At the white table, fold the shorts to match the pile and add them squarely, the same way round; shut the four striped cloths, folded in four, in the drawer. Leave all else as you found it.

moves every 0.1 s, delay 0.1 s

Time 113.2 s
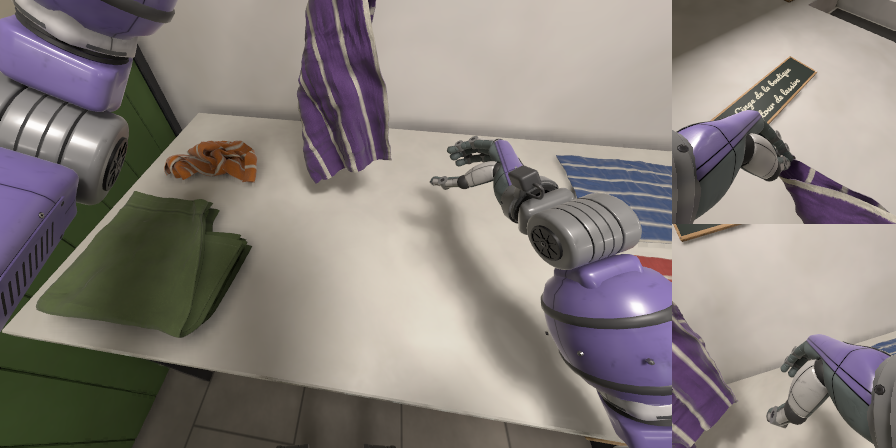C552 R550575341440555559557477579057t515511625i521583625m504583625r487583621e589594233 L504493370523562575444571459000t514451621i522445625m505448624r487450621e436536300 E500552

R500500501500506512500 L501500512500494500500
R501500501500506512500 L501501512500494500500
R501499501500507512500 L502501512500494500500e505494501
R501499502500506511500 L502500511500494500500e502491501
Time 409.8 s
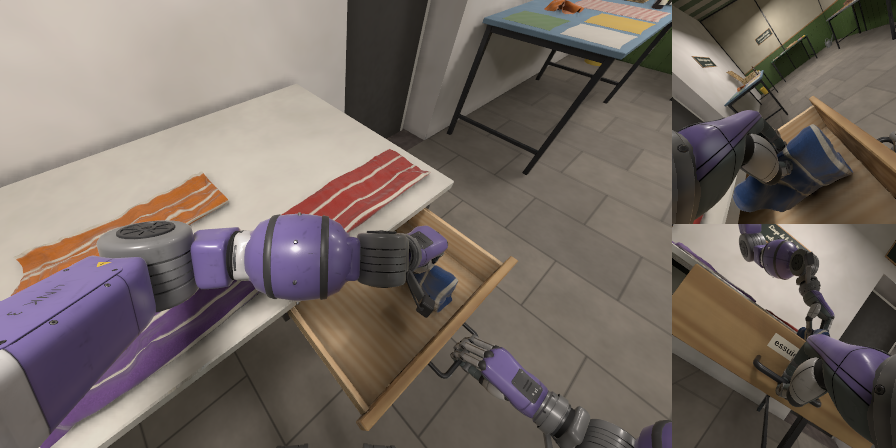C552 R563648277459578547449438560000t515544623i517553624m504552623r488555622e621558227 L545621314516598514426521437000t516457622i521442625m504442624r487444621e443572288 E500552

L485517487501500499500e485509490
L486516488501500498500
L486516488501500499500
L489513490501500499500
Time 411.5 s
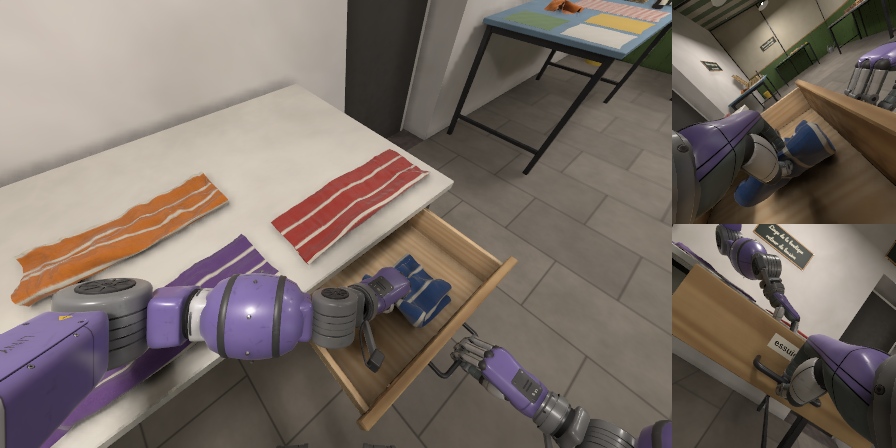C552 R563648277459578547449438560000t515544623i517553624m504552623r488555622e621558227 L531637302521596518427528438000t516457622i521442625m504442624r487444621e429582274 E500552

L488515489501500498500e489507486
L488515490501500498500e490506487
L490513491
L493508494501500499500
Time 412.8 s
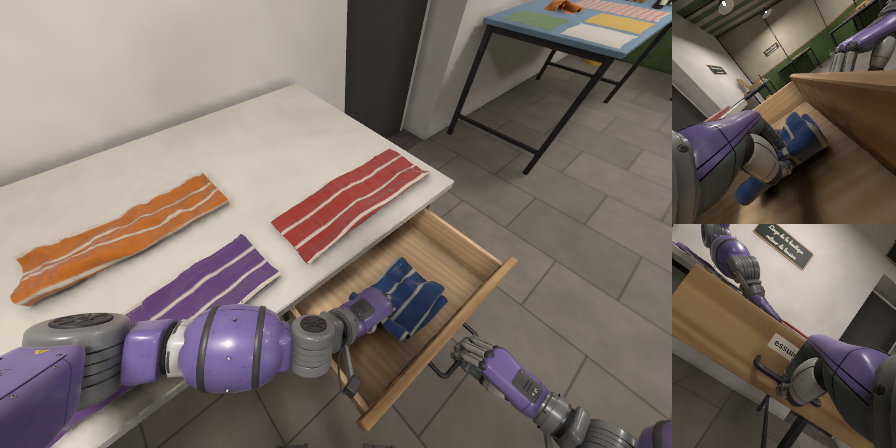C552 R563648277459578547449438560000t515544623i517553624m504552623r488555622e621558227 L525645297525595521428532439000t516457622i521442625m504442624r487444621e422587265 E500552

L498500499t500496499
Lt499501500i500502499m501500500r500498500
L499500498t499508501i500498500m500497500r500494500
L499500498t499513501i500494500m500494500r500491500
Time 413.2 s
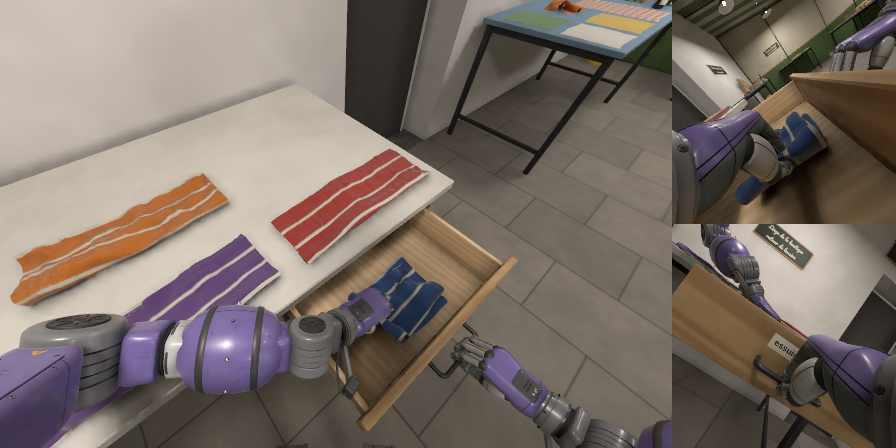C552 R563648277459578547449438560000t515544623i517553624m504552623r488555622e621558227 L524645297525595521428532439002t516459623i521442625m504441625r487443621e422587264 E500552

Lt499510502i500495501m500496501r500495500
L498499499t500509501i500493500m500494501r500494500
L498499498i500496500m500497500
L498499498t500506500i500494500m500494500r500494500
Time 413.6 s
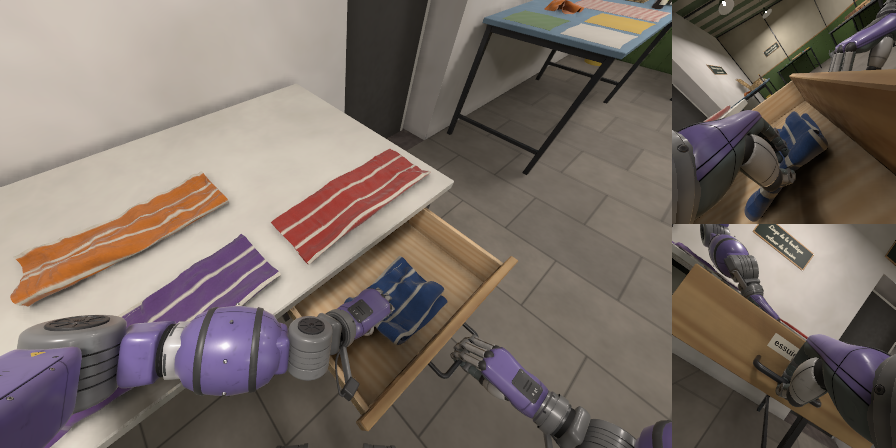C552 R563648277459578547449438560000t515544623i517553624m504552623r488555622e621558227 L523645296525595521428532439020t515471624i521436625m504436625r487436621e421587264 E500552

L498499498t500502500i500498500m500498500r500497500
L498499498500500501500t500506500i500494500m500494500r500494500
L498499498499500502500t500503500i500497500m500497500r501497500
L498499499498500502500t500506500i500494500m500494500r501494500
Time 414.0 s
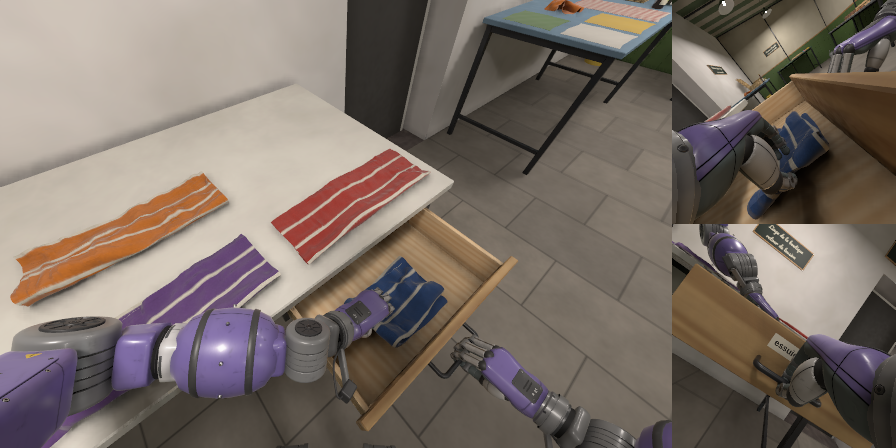C552 R563648277459578547449438560000t515544623i517553624m504552623r488555622e621558227 L523645295524595521428532439030t515476624i521430625m504430625r487430622e420587264 E500552

L499499499498500502500t500503500i500498500m500497500r500498500
L499499499499500502500t500505500i500495500m500495500r500496500
L500499499499500501500i500497500m500497500r500497500
hold
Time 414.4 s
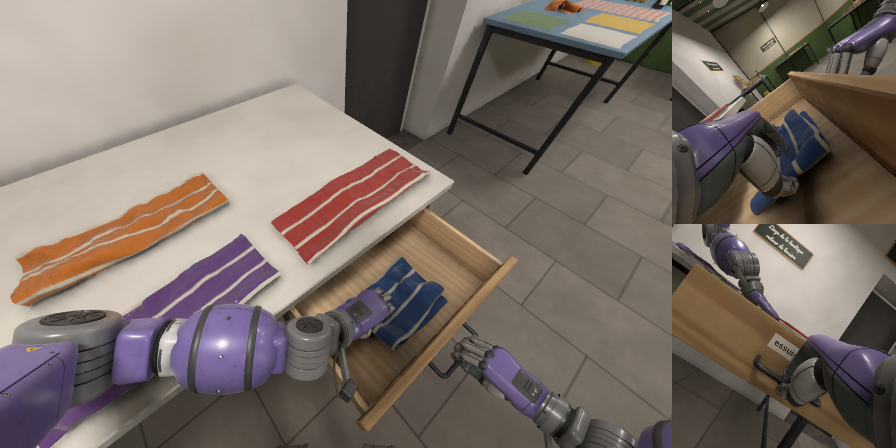C552 R563648277459578547449438560000t515544623i517553624m504552623r488555622e621558227 L522645295522596518427528438041t515481624i521425625m504425625r488425622e421586265 E500552

hold
hold
hold
L500490500499500502500t500501500i500499500m500499500r500499500
L500480500497500504500t500502500i500498500m500498500r500498500
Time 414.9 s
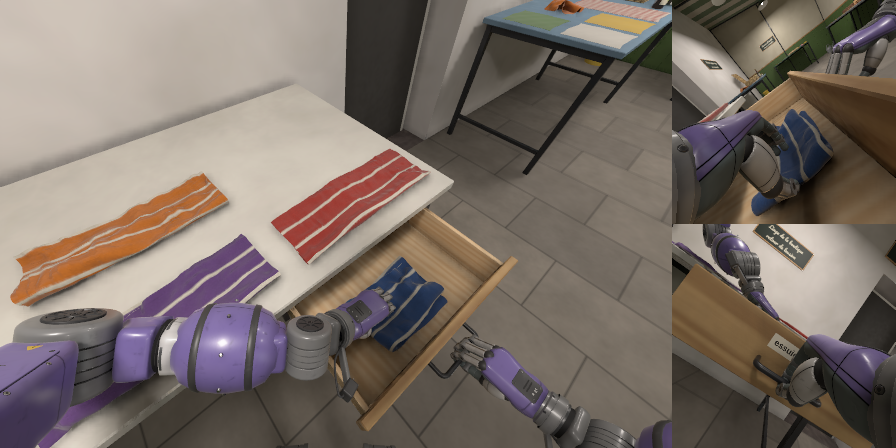C552 R563648277459578547449438560000t515544623i517553624m504552623r488555622e621558227 L522645295521596518427528438046t515483624i521423625m504423625r488422622e421586266 E500552

L500469501495500506500t500504500i500496500m500497500r500496500e502480524
L500462502495500506500t500502500i500498500m500498500r500498500e504476528
L501459506496500505500t500505500i500496500m500496500r500496500
L501459510496500504500t501502500i500498500m500498500r500498500
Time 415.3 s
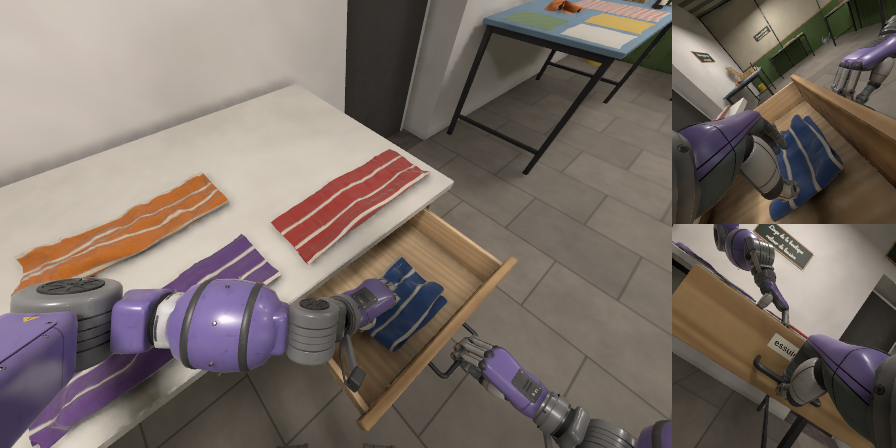C552 R563648277459578547449438560000t515544623i517553624m504552623r488555622e621558227 L522633295514598512425519436051t514486624i521420625m504420625r488419622e421578275 E500552

L501458511496500504500t501506500i500494500m500494500r500494500
L501458511497500504500t500502500i500498500m500498500r500498500e506472523
L501458511497500504500t500506500i500494500m500494500r500494500e506470522
L501461514498500503500t500502500i500498500m500498500r500498500e506471519
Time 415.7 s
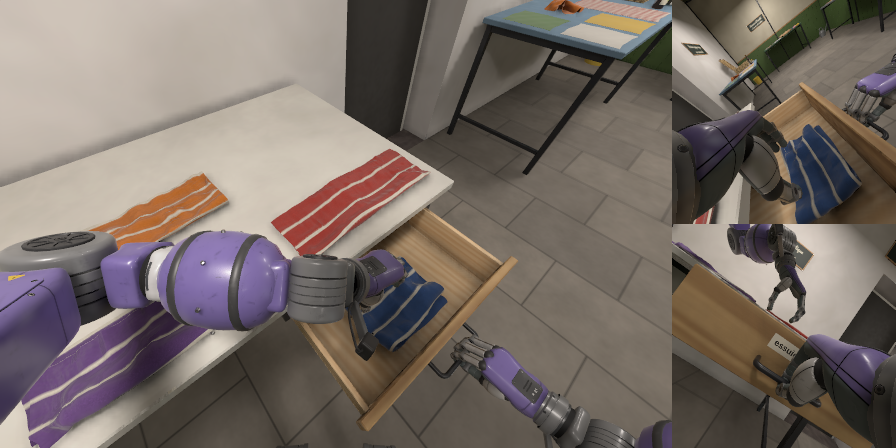C552 R563648277459578547449438560000t515544623i517553624m504552623r488555622e621558227 L522615299508599507424511435061t515491625i521415625m504415625r488414622e423568284 E500552

L499476524498500502500t500505500i500496500m500495500r500496500
L496489536t500503500m500497500
L494495542499499501500t500503500i500497500m500497500r500497500
L494497542499499501500t500503500i500497500m500498500r500497500
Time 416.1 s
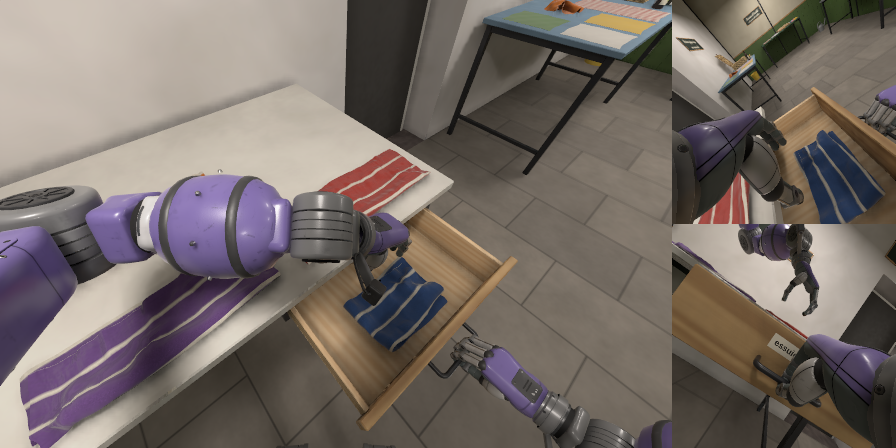C552 R563648277459578547449438560000t515544623i517553624m504552623r488555622e621558227 L521604310505600504424506435070t515496625i521411626m504410625r488410622e424558290 E500552

L495497541499499500500m500498500
L494498543499499500500t500502500i500498500m500498500r500498500e504487507
L494497543499499501500
L494497542499499501500t500502500i500498500m500498500r500498500
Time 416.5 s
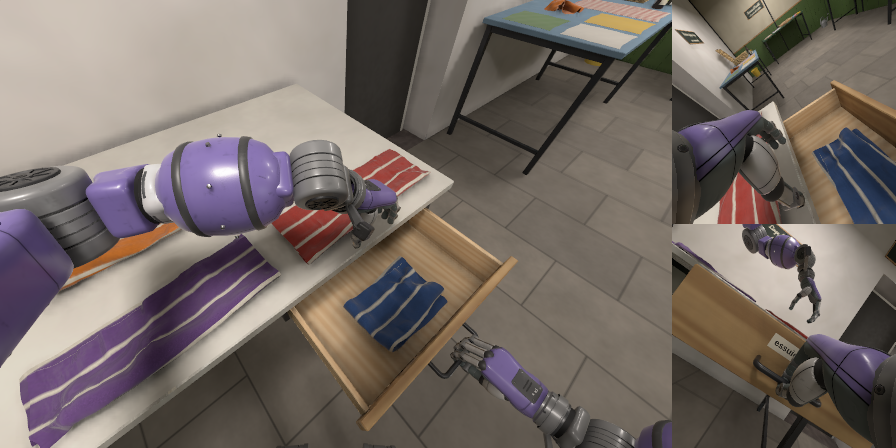C552 R563647277459578547449438560000t515544623i517553624m504552623r488555622e621558227 L519602328504600502425504434075t515498625i521408626m504408625r488407622e425552293 E500552

L494497542
L494498542499499500500
L494502541499499501500
L494507540
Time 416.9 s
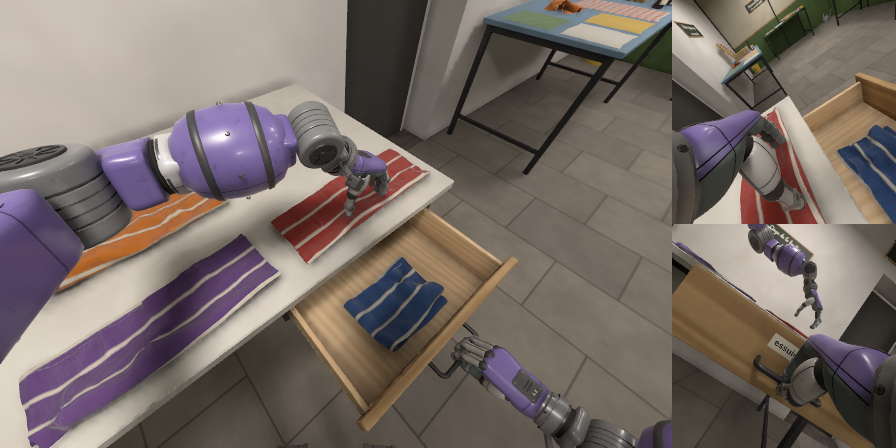C552 R563647277460578547449438560000t515544623i517553624m504552623r488555622e621558227 L516601347503600499426502433079t515500625i521406626m504406625r487406622e430549296 E500552

L493514536
L493519531e520505502
L496522518e515506500
L499520506
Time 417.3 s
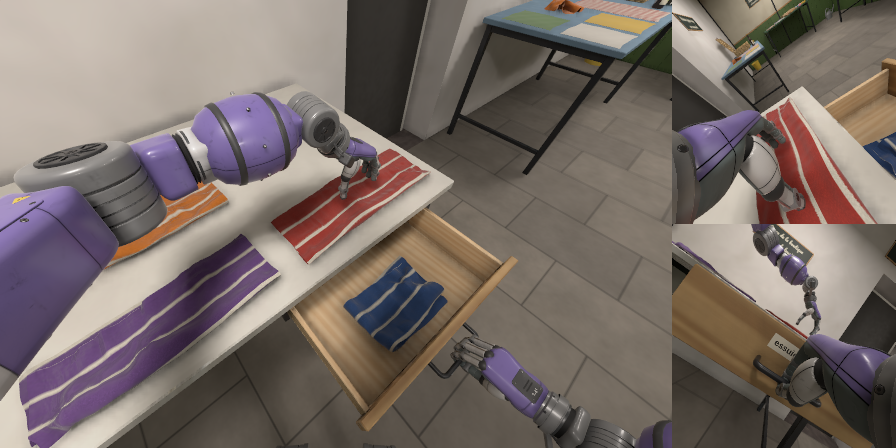C552 R563648277460578547449438560000t515544623i517553624m504552623r488555622e621558227 L513607362502600498426500433079t515500625i521406626m504406625r487406622e439550297 E500552

L500513500
hold
hold
hold
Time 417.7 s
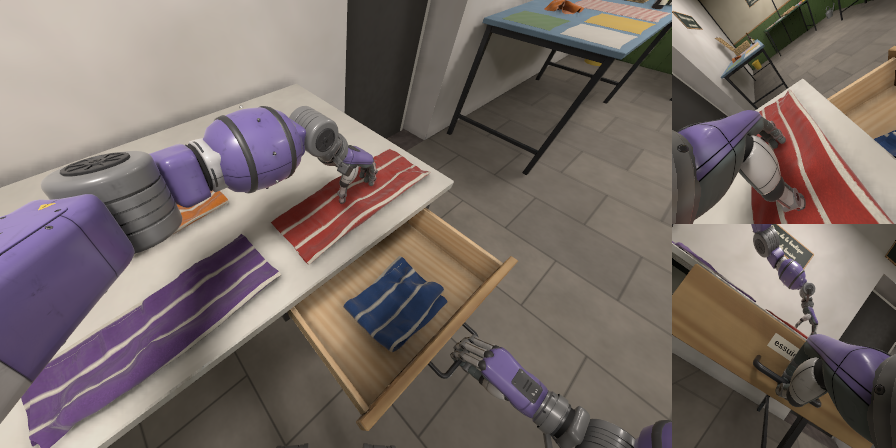C552 R563648277459578547449438560000t515544623i517553624m504552623r488555622e621558227 L513613364502600499426501433079t515500625i521406626m504406625r487406622e442553297 E500552

L499502500
L499504500
L500507500
L500509500500500499500
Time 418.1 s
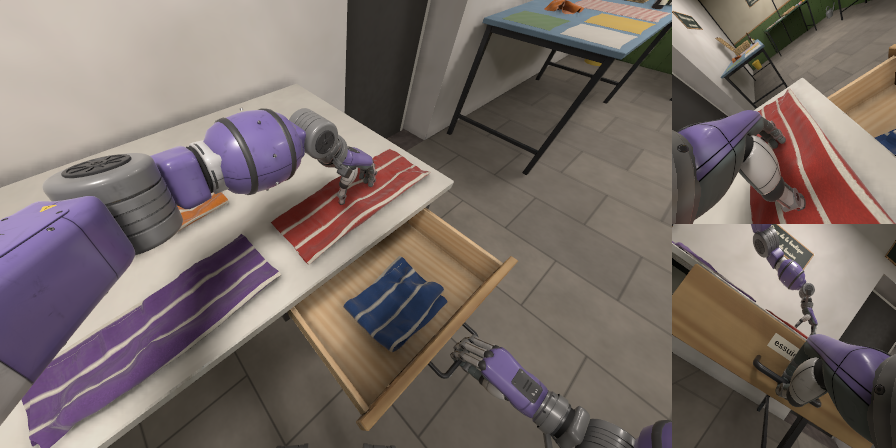C552 R563648277459578547449438560000t515544623i517553624m504552623r488555622e621558227 L513614364502600499426501433079t515500625i521406626m504406625r487406622e442553297 E500552

L500508500
L500506500
hold
L499505499
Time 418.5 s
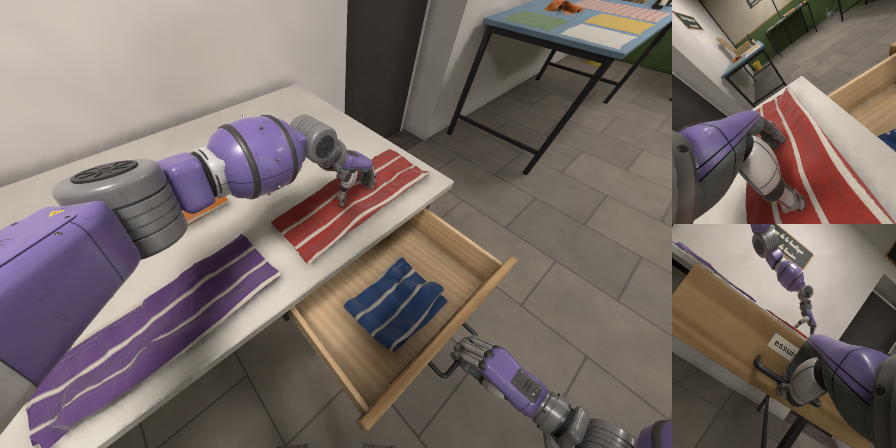C552 R563648277460578547449438560000t515544623i517553624m504552623r488555622e621558228 L513616365503600499426502433080t515502624i521406626m504407625r487406622e443555297 E500552

Lm500498500
hold
Lt500498500i500501500m500499500r500501500
Lt500493501i500503500m500502500r500506500
Lt501486501i500507500m500505500
Lt501480500i500509500m500507500r500505500
Lt501480500i500508500
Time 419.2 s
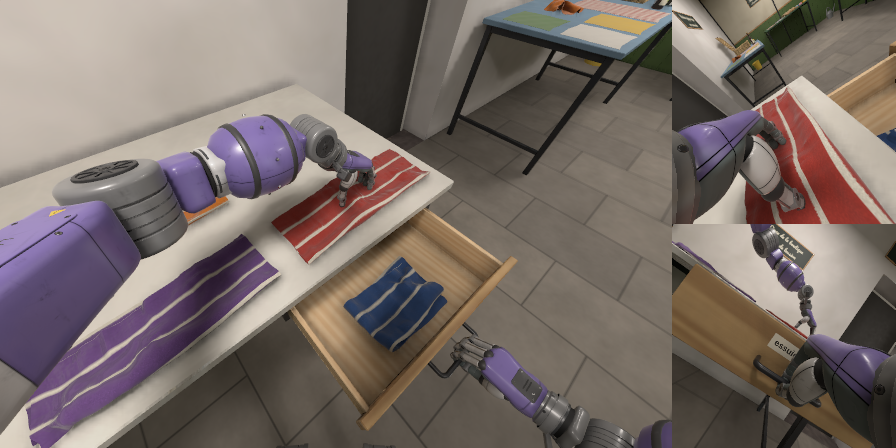C552 R563648277460578547449438560000t515544623i517553624m504552623r488555622e621558228 L513616365502600499426501433073t515498625i521411626m504409625r488411622e443555297 E500552

L500506500500500500500t501482499i500507500m500507500r500505500
Lt501483499i500508500m500508500r500507500
L499506499t501487498i500508499m500508499r500509500
Lt500492499m500508500r500509500
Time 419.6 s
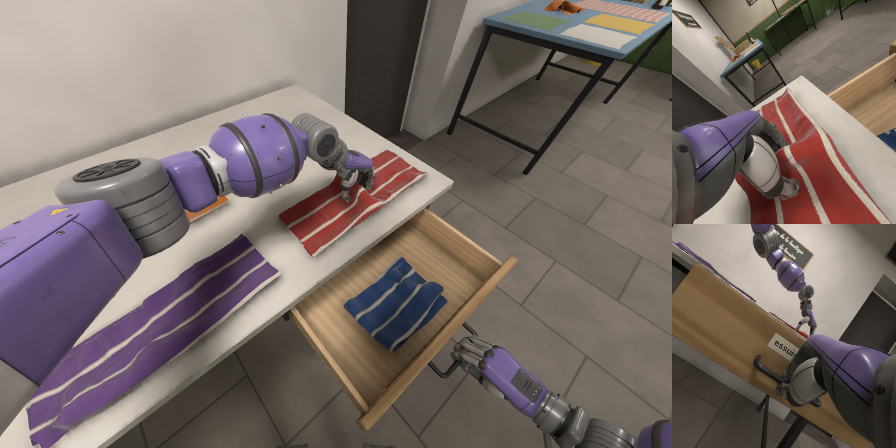C552 R563648277459578547449438560000t515544623i517553624m504552623r488555622e621558228 L513616365502600499426501433046t516481624i521421626m504418625r488418622e443554297 E500552

Li500504499m500507500r500509500
Lt500499500
Lt500502501i500500501m500502501r500502500
Lt500505501i500497501m500498501r500496500
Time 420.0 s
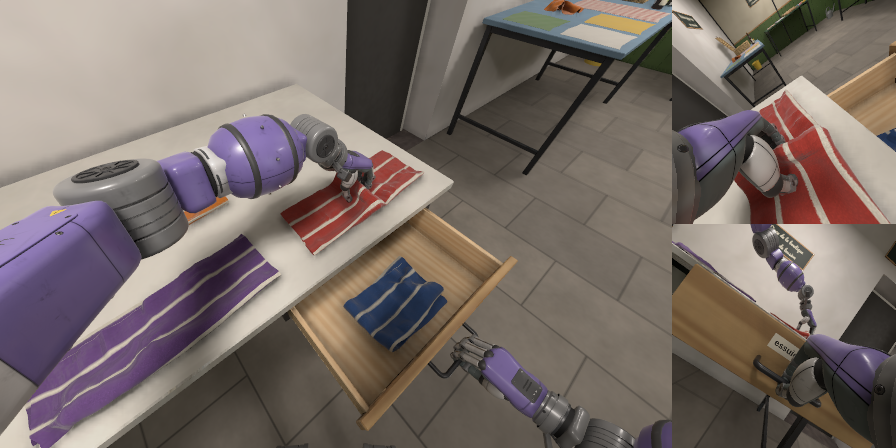C552 R563648277459578547449438560000t515544623i517553624m504552623r488555622e621558228 L513616365502600499426501433037t516477623i521426624m504425624r488427622e443555297 E500552

L499505499t499507501i500496501m500496501r500494500
Lt499508500i500496500r500494500
Lt499509501i500496500m500496501r500497500
Lt500508501
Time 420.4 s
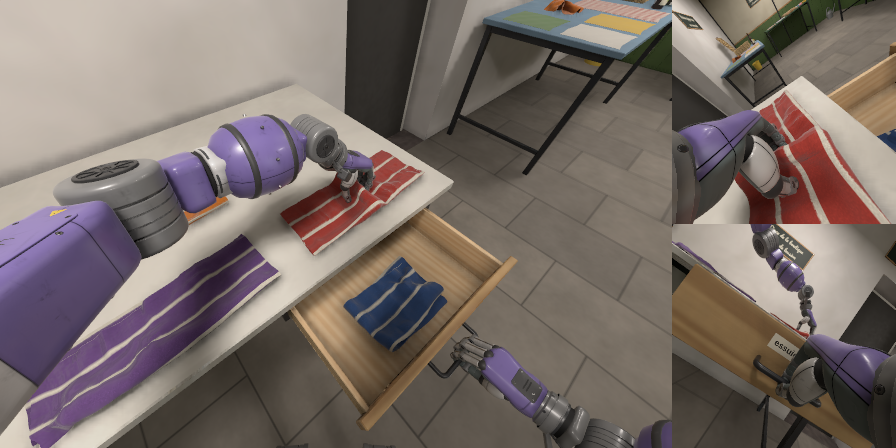C552 R563648277459578547449438560000t515544623i517553624m504552623r488555622e621558228 L513616365503600499426501433043t515481624i521423625m504423625r488421622e443555297 E500552

Lt500507501i500497500m500496501
Lt500501500i500502500m500501500r500503500
Lt501494500i500504500r500506500
Lt501487498i500507499m500504499
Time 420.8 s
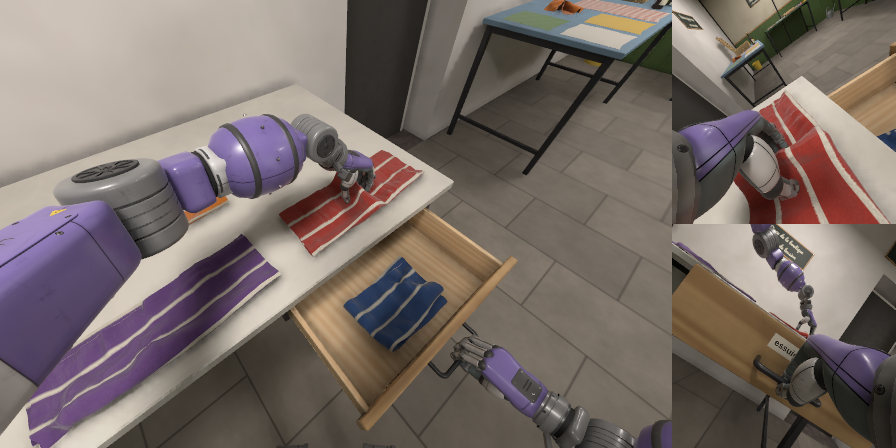C552 R563648277459578547449438560000t515544623i517553624m504552623r488555622e621558228 L513616365502600499426501433047t515484624i521421625m504422625r488423622e443555297 E500552

Lt501481497i500509499m500505499
Lt501483497i500508499m500505499r500502500
Lt501489498i500507499m500505500r500504500
Li500506499m500505500r500505500
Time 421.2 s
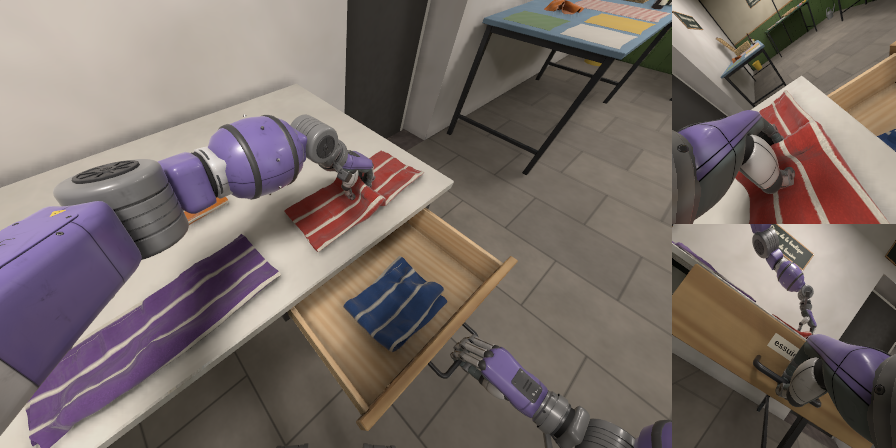C552 R563648277459578547449438560000t516544623i517553624m504552623r488555622e621558228 L513616365503600499426502433022t516466621i521429624m504428624r488427622e443555297 E500552

Lt500501501i500503500m500503501r500505500
Lt500503502m500502501r500504500
Lt499504502i500500501r500503500
Lt500501501i500502501m500502501r500503500
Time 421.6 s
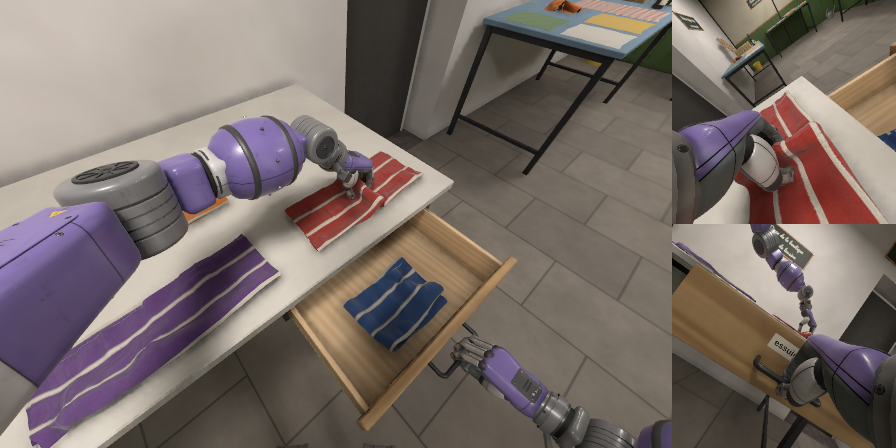C552 R563648277459578547449438560000t515544623i517553624m504552623r488555622e621558228 L513616365503600500426502433018t516466622i521433624m504432624r488434622e443555297 E500552

L498504499t500495499i500505500m500504500
L498504499t501491497i500507498m500505499r500503500
Lt501490497i500508498m500505499r500503500
L498503499m500504500r500503500
Rt504529484
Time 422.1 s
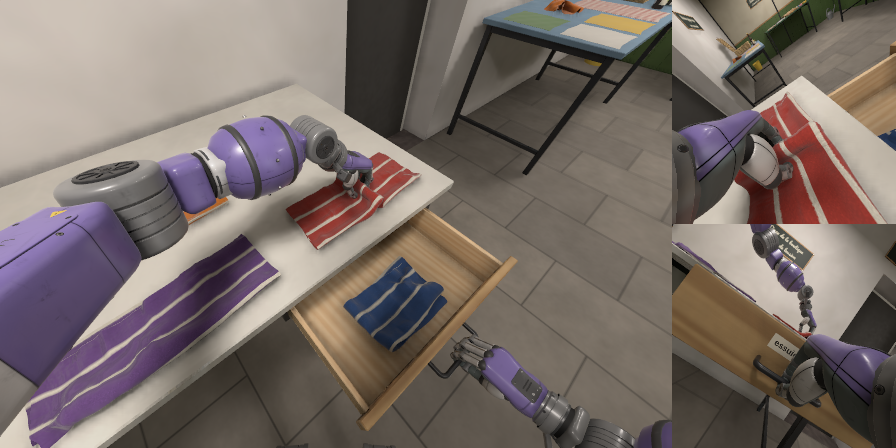C552 R563648277459578547449438560000t515544623i517553624m504552623r488555622e621558228 L513616365503600499426502433007t517459621i521439623m504437623r488437622e443555297 E500552

Lt500495498i500504499m500503500r500502500
L499502499t500494498i500504499
Li499504499m500503500
Lt500494498i499504499r500501500
Li500505499r500501500
Lt500493498r500501500
Li500505499m500503499r500501500
Lt500492498r500502500
hold
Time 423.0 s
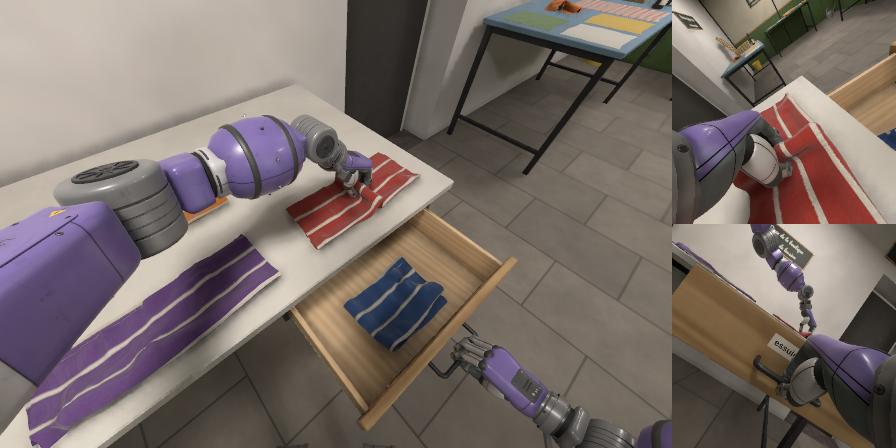C552 R563648277459578547449438560000t515544623i517553624m504552623r488555622e621558228 L513616364503600499426501433003t516459621i521441624m504440624r488441622e443555297 E500552

Lt500492497i500506498m500503499
Lm500503500r500501500
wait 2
L499497499t500492497r500501500
L499492499
L499485500
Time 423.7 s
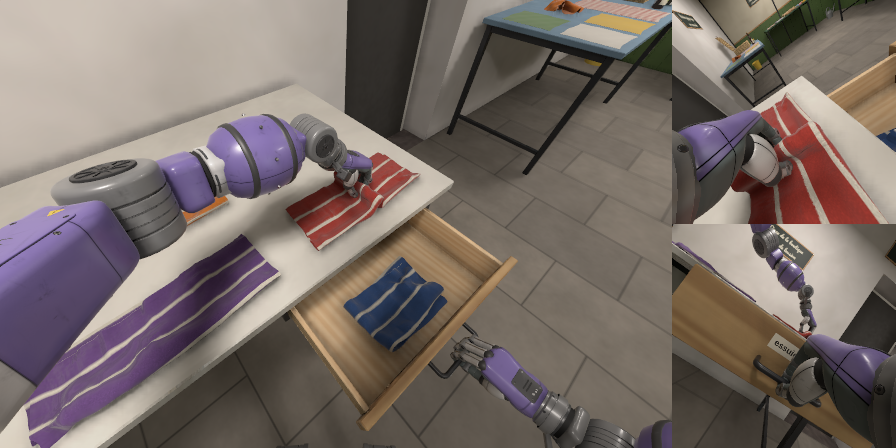C552 R563648277459578547449438560000t516544623i517553624m504552623r488555622e621558227 L513615364502600499426501433001t516457621i521442624m504442624r488443622e442555297 E500552

L500479500i499506498
L500477500
L500476499
L499478499
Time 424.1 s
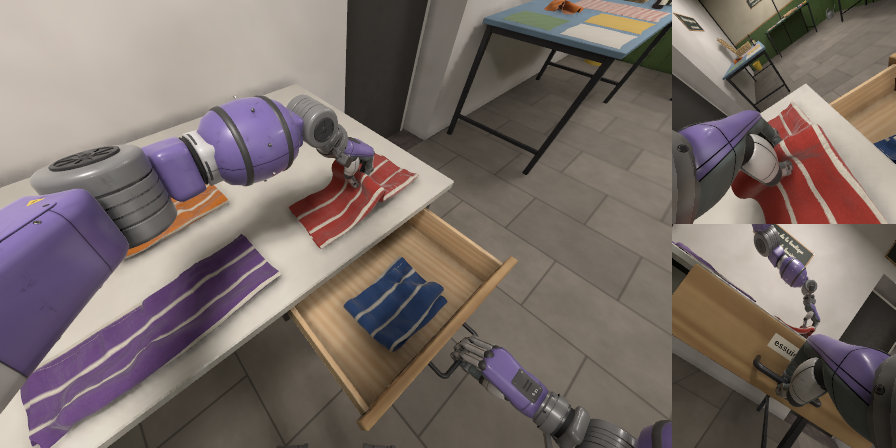C552 R563648277459578547449438560000t515544623i517553624m504552623r488555622e621558227 L513607364502600499426501433001t516457622i520442624m504442624r488444622e441551297 E500552

L500477500t501492497m500503499e496486503
L500478500
L500477500
L500477499r500501500
